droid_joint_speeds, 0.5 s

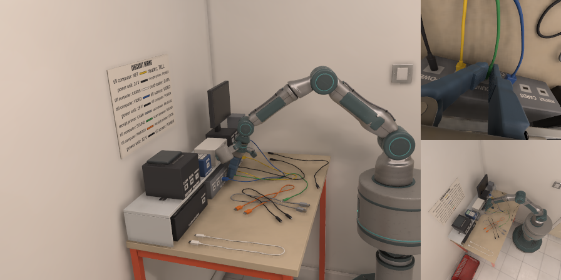R joints -19 41 85 -2 35 14, 703 226 861, 32 9 -94, -11 99 5, 7. Torso joints 79. Base. Camera -48 1744 1594, 46 -83 -31, -88 -46 -8

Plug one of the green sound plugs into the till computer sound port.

[0.00, 0.00, 0.00, 0.00, 0.00, 0.00, 0.94, 0.000, 0.000, 0.000, 0.000]
